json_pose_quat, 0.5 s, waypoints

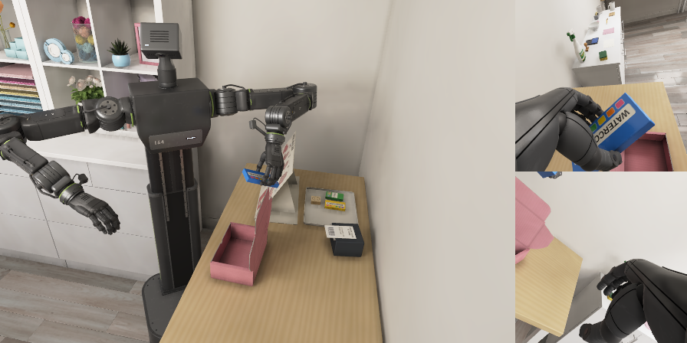R 462 -269 336, 24 24 -94, 66 67 33, 50, tips 13 8 104, 18 70 105, 4 71 105, -10 71 102, -23 72 91. L 434 207 390, -19 -35 -92, -98 9 17, 47, tips 12 -10 104, 18 -70 105, 3 -70 105, -11 -71 103, -23 -66 92. Base. Camera 1341 -203 979, -79 35 -50, 39 92 3
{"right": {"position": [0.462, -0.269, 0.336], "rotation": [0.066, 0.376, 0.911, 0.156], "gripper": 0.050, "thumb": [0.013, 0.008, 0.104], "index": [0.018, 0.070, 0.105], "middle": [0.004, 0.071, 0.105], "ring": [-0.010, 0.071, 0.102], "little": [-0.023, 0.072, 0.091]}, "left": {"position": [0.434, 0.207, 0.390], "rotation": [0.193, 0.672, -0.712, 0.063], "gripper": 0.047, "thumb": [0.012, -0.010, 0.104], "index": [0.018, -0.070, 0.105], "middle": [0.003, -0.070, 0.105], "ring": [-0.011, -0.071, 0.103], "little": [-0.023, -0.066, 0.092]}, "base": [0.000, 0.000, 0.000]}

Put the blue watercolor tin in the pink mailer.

{"right": {"gripper": 0.049}, "left": {"position": [0.394, 0.109, 0.288], "rotation": [0.182, 0.461, -0.859, 0.129], "gripper": 0.033, "thumb": [0.013, -0.026, 0.102], "index": [0.018, -0.061, 0.105], "middle": [0.003, -0.066, 0.104], "ring": [-0.011, -0.068, 0.102], "little": [-0.023, -0.067, 0.092]}}
